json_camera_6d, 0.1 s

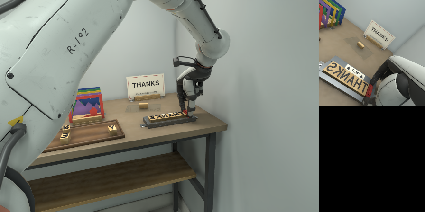R 107 17 863, 2 95 30, -29 -28 92, 22, tips 22 37 177, 22 96 177, 9 64 89, -14 61 79, -31 60 72. Camera 1125, -4 -95 -31
{"arm": {"position": [0.107, 0.017, 0.863], "rotation": [-0.958, 0.100, -0.267, -0.285, -0.283, 0.916], "gripper": 0.022, "thumb": [0.022, 0.037, 0.177], "index": [0.022, 0.096, 0.177], "middle": [0.009, 0.064, 0.089], "ring": [-0.014, 0.061, 0.079], "little": [-0.031, 0.060, 0.072]}}

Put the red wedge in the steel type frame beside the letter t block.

{"arm": {"position": [0.107, 0.016, 0.863], "rotation": [-0.959, 0.099, -0.267, -0.284, -0.281, 0.917], "gripper": 0.024, "thumb": [0.022, 0.036, 0.176], "index": [0.022, 0.098, 0.177], "middle": [0.009, 0.064, 0.089], "ring": [-0.015, 0.061, 0.080], "little": [-0.031, 0.060, 0.072]}}
